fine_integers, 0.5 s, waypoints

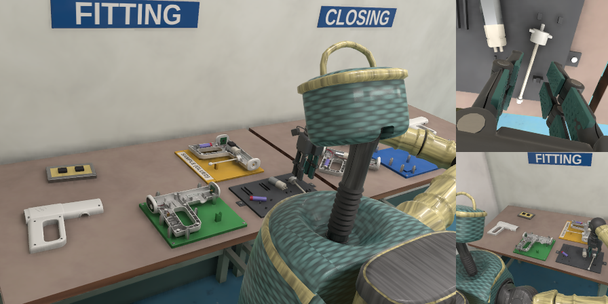R 581 -453 73, 5 -2 -100, -12 -99 1, 34. Camera -377 594 791, 72 -54 -44, -54 -83 12
58062,-45311,7311,31222,-1952,775,3449

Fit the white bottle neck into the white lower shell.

58605,-45309,2380,31213,-1941,774,1950
